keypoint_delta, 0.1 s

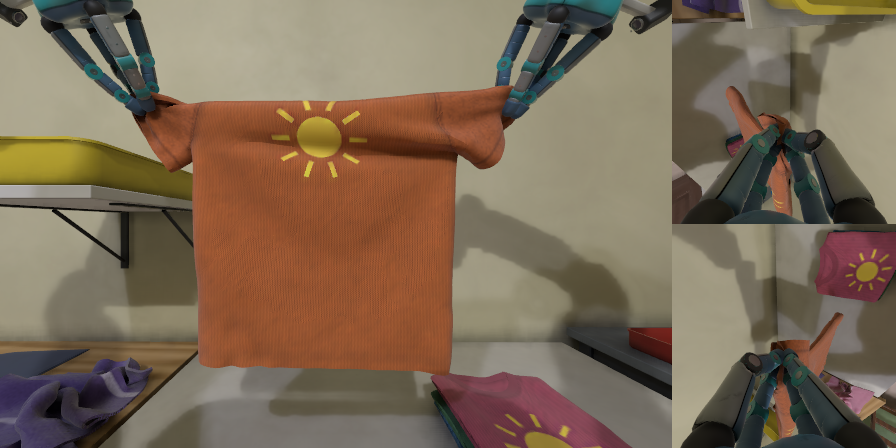R 216 -146 304, -25 80 54, -68 26 -69, 0, tips 0 -8 124, 6 0 128, 0 5 127, -10 0 126. L -233 -151 303, 23 80 55, -67 -28 69, 0, tips 0 4 122, 8 0 127, 0 -10 125, -7 0 127. Base. Head 0 0. Camera 309, 0 0 100, 100 0 0

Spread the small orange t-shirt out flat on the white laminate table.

R498501506499500500499500500t500530476i452500457m500453458r542500459 L502500505496501499489501505t500475480i455500458m500541461r545500457 B500500500
